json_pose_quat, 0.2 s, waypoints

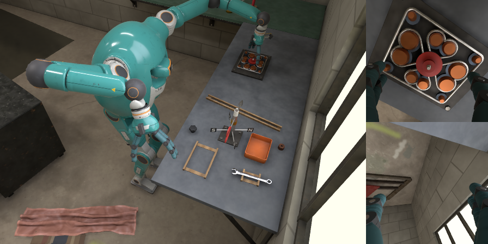R 367 -496 273, 41 -33 -85, 89 34 30, 126, tips 0 -75 146, 12 74 147, -12 74 147. L 505 518 79, -1 7 -100, 48 -87 -6, 126, tips 0 74 146, 12 -72 147, -12 -72 147. Base. Camera 660 -965 1075, -25 61 -75, 92 40 2
{"right": {"position": [0.367, -0.496, 0.273], "rotation": [0.272, 0.575, 0.771, -0.012], "gripper": 0.126, "thumb": [0.000, -0.075, 0.146], "index": [0.012, 0.074, 0.147], "middle": [-0.012, 0.074, 0.147]}, "left": {"position": [0.505, 0.518, 0.079], "rotation": [0.033, -0.968, -0.248, -0.005], "gripper": 0.126, "thumb": [0.000, 0.074, 0.146], "index": [0.012, -0.072, 0.147], "middle": [-0.012, -0.072, 0.147]}, "base": [0.000, 0.000, 0.000]}

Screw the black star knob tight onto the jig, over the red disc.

{"left": {"position": [0.500, 0.496, 0.082], "rotation": [0.032, -0.968, -0.248, -0.011], "gripper": 0.106, "thumb": [0.000, 0.062, 0.145], "index": [0.012, -0.061, 0.147], "middle": [-0.012, -0.061, 0.147]}}
